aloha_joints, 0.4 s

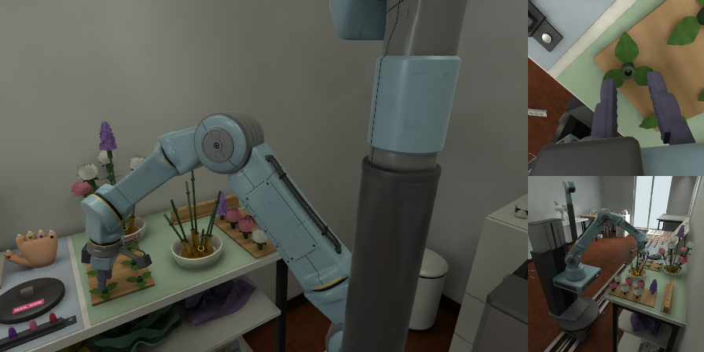R joints -27 34 10 93 -13 49 -38, 529 334 47, 10 18 -98, 87 -50 0, 28. Torso joints 356. Base. Camera -179 392 534, 76 -55 -35, -59 -81 0
[-0.467, 0.600, 0.178, 1.627, -0.236, 0.854, -0.661, 0.39, 0.356, 0.000, 0.000, 0.000]

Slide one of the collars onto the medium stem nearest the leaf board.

[-0.464, 0.632, 0.177, 1.618, -0.232, 0.827, -0.659, 0.39, 0.356, 0.000, 0.000, 0.000]
